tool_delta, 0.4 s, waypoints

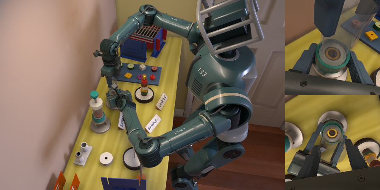R -146 916 915, 0 100 0, 39 0 92, 46. L -146 997 913, -37 46 81, 91 1 42, 57. Base. Camera 1075, 0 74 67, 100 0 0

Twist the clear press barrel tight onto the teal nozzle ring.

R502501501500500594494 L500501500500501500494 B500500500
